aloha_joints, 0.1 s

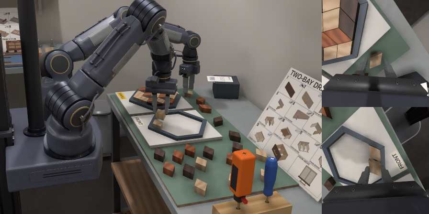R joints -24 49 16 95 -35 56 1, 424 43 80, 0 0 -100, -86 50 0, 33. L joints 12 61 7 46 -27 72 -49, 648 321 48, 0 0 -100, 75 66 0, 46. Torso joints 541. Base. Camera -65 -1374 707, 30 87 -38, 95 -32 3
[0.211, 1.056, 0.121, 0.805, -0.476, 1.261, -0.861, 0.42, -0.414, 0.847, 0.284, 1.650, -0.610, 0.982, 0.009, 0.30, 0.541, 0.000, 0.000, 0.000]

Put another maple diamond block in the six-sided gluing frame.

[0.211, 1.056, 0.121, 0.804, -0.476, 1.261, -0.861, 0.42, -0.414, 0.869, 0.274, 1.652, -0.621, 0.958, 0.016, 0.25, 0.541, 0.000, 0.000, 0.000]
